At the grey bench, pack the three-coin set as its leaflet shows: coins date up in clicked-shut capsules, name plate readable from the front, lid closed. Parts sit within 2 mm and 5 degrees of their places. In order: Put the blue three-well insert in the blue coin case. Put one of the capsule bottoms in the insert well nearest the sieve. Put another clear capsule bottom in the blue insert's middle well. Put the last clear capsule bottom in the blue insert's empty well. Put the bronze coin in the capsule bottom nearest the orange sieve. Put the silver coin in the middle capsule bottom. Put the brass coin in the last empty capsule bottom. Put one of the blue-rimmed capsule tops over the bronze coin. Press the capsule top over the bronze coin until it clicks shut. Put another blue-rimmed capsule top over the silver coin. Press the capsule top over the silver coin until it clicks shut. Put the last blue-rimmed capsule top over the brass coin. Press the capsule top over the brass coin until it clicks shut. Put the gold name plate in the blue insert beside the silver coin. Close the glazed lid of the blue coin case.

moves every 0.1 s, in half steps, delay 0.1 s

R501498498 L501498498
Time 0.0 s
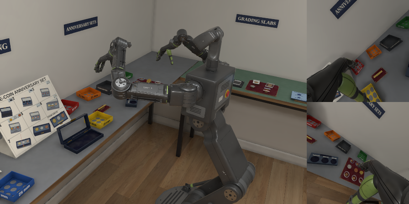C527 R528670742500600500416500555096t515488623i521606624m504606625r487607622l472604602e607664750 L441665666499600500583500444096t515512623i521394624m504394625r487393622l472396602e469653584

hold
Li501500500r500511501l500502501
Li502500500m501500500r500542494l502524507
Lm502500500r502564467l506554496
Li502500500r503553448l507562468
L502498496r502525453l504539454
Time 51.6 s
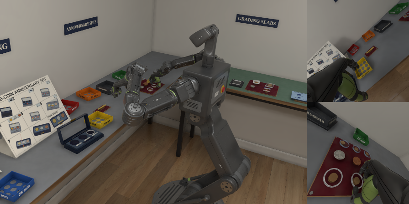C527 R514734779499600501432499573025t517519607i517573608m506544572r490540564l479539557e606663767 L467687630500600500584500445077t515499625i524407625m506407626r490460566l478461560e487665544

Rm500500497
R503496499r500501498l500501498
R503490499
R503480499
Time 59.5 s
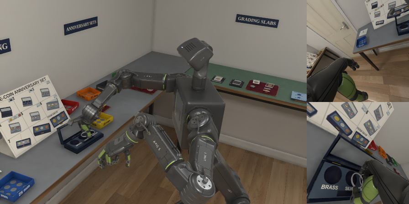C527 R422730592513599510440500580025t517518607i516573608m506544568r490542560l478541555e470660629 L474687483500600500600500509077t515499625i524407625m506407626r490460566l478461560e543664428

R495508497
R500504500
R500502500
R498500499
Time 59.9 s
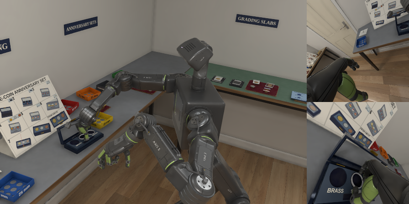C527 R420732590513599510440500580025t517518607i516573608m506544568r490542560l478541555e470661627 L474687482500600500600500509077t515499625i524407625m506407625r490460566l478461560e543664428

hold
hold
R501498503
hold
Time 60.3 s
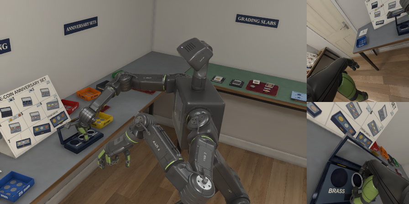C527 R419732590513599510440500580025t517518607i516573608m506544568r490542560l478541555e469661626 L474687482500600500600500509077t515499625i524407625m506407625r490460566l478461560e543664428

Rt499501500i500497499
Rt500501500i500499500
Rt499499500i500501500
Rt499497501i499504500
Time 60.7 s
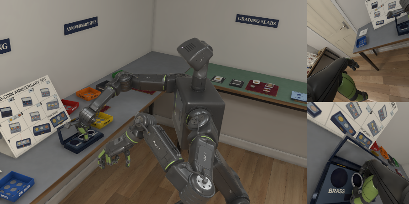C527 R419732590513599510440500580025t516518607i516573608m506544568r490542560l478541555e470661626 L474687482500600500600500509077t515499625i524407625m506407626r490460566l478461560e543664428

Rt500496501
Rt500498500i499504500m500500502r500500502l500500502
hold
Rm500500502
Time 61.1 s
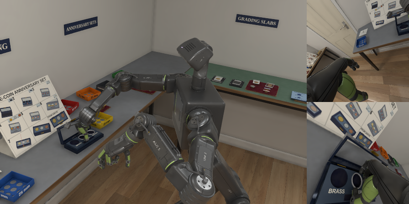C527 R419732590513599510440500580030t516515608i516577608m506544568r490542561l478541555e470661626 L474687482500600500600500509077t515499625i524407625m506407625r490460566l478461560e543664428

R502496501m500500503r500500502
R502490501m500500503l500500501
R504480500m500500503r500500502
R516466494m500500502l500500501
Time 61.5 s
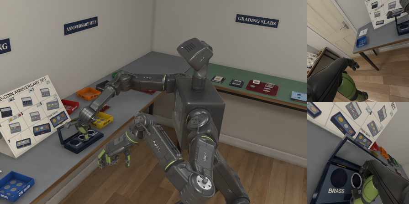C527 R419731590513599510440500580030t516515607i516578608m506543572r490542564l478541557e469661626 L474687482500600500600500509077t515499625i524407625m506407626r490460566l478461560e543664428

R525452490497498501500t499498502i499502502r500499501
R515440505497486501500m500500501r500499501l500499501
R497432525498474504500
R484438539497468505500i500501501r500499501
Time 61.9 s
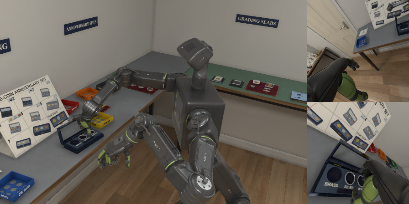C527 R422721590511599510435500576033t515514609i515580610m506543574r490541565l478540558e470656630 L474687482500600500600500509077t515499625i524407625m506407625r490460566l478461560e543664428

R478448541495466506500l501500501
R473452542494466504500l501500501
R473450542494468504500
R477456538496478503500l500499501
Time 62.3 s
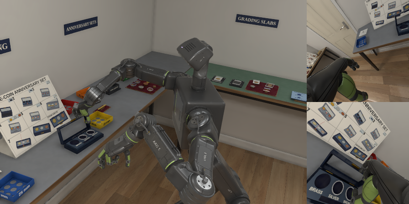C527 R416710598506600508418500557034t515513609i515581611m506543574r490540566l479540559e474648643 L474687483500600500600500509077t515499625i524407625m506407625r490460566l478461560e543664428

R484468528499488502500
R490482515499496502500
hold
hold
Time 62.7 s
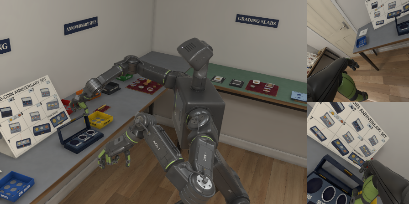C527 R413704603504600507414499551034t515513609i515581611m506543574r490540566l478539560e477645650 L474687483500600500600500509077t515499625i524407625m506407625r490460566l478461560e543664428

hold
hold
B499496494
B497488482
B495479469
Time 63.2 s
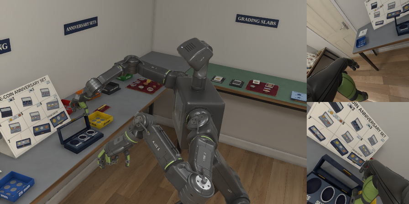C527 R413704605503600508414499552034t515513609i515581611m506543574r490540566l478539560e478645650 L473687484500600500600500508077t515499625i524407625m506407625r490460566l478461560e543664428

B493470457
B491463447
B488457437
B486453431
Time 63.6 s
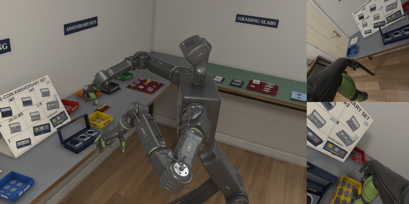C527 R423704640505600507422499563034t515513609i515581611m506543574r490540566l478539560e492646673 L466687512500600500600500494077t515499625i524407625m506407626r490460566l478461560e528665444

B486451426
B485449423
B485448421
B485448423
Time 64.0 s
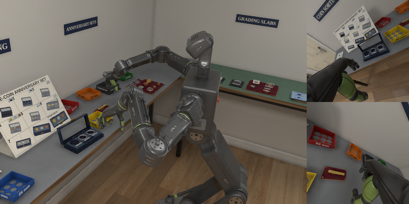C527 R449704690506600506438499579034t515513609i515581611m506543574r490540566l478539560e522645706 L463687555500600500596500472077t515499625i524407625m506407626r490460566l478461560e510664475

B486451428
B487455434
B489461442
B491468452
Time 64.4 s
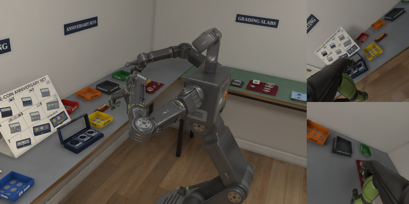C527 R484704732507600504456499590034t515513609i515581611m506543574r490540566l478539560e559645733 L469687598500600499588500453077t515499625i524407625m506407625r490460566l478461560e497664510

B494475463
B496483475
B498492487
hold
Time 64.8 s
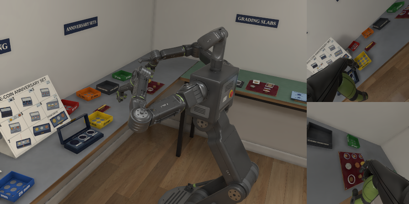C527 R503704749507600503465499594034t515513609i515581611m506543574r490540566l478539560e581645743 L475687617500600499583500444077t515499625i524407625m506407625r490460566l478461560e494664529

hold
hold
hold
hold
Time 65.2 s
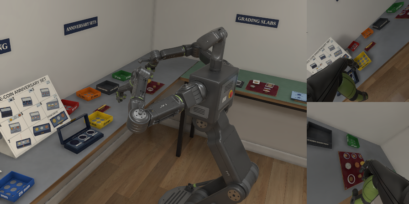C527 R503704748507600504465499594034t515513609i515581611m506543574r490540566l478539560e583646744 L474687616500600500583500444077t515499625i524407625m506407625r490460566l478461560e493664530

hold
hold
hold
R505514513499494502500
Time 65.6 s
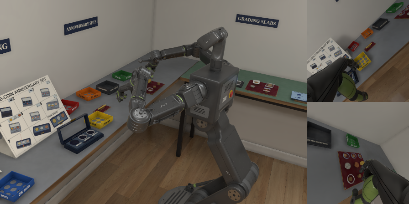C527 R503704748507600504465499594034t515513609i515581611m506543574r490540566l478539560e583646744 L475687617500600500583500444077t515499625i524407625m506407625r490460566l478461560e493664530

R509532527499488502500
R514542536498480504500
R514540536499472506500
R514540536498468508500
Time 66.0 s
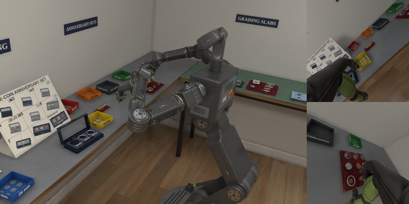C527 R504711754505600503455499589034t515513609i515581611m506543574r490540566l478539560e587649746 L474687616500600500583500444077t515499625i524407625m506407626r490460566l478461560e494664530

R513540533497468505500
R511544532497470505500
R508550529497474505500
R507546517498484504500
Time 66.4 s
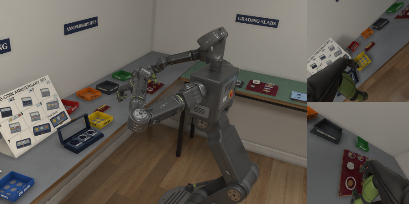C527 R506721761500600502436499577034t515513609i515581611m506543574r490540566l478539560e596654749 L475687616500600500583500444077t515499625i524407625m506407626r490460566l478461560e494664530

R504536506499494502500
R502524501
R501516498
hold
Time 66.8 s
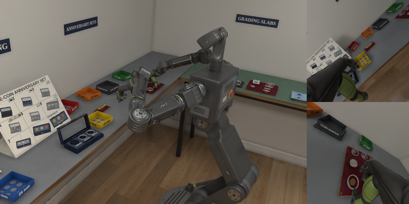C527 R507728763499600501432499573034t515513609i515581611m506543574r490540566l478539560e598658750 L475687617500600500583500444077t515499625i524407625m506407625r490460566l478461560e494664530

R503500499
hold
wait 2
R503508499
R501520498
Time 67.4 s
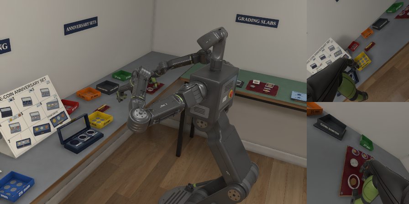C527 R507729762499600501432499574034t515513609i515581611m506543574r490540566l478539560e598658749 L475687616500600500583500444077t515499625i524407625m506407626r490460566l478461560e494664530

R501522498
R503516499
R503508499
R503504499
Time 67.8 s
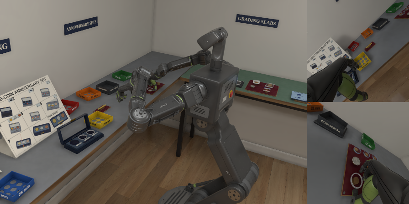C527 R507733762499600501432499574034t515513609i515581611m506543574r490540566l478539560e597660749 L474687617500600500583500444077t515499625i524407625m506407626r490460566l478461560e494664530

hold
hold
Rt501505497i501494497
Rt501504499i500498500
Rt500504499i500496499m500500498r500501498l501501498
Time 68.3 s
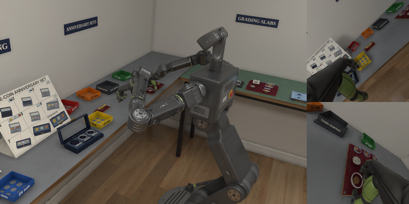C527 R507734762499600501432499574032t515514609i516579610m506543574r490540566l478539560e597661749 L475687616500600500583500444077t515499625i524407625m506407625r490460566l478461560e494664530

Rt501505499i500498499m500501500r500501500l501500500
Rt501502499i501493498m500500501r500500501
Rt501502499i500498499m500500501
Rt500501499i500498499
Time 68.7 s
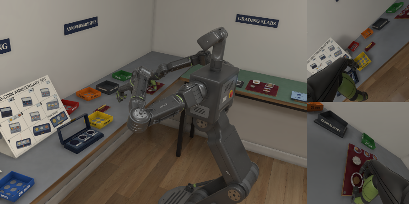C527 R507734762499600501432499574024t516520607i516575608m506544574r490541566l479539560e597661749 L475687616500600500583500444077t515499625i524407625m506407626r490460566l478461560e494664530

Ri501498499m500500499r500500499l500500499
Rt500503499i501495498m500500497r500500497l500500497
Rt500504499
Rm500500497r500500497l501500497
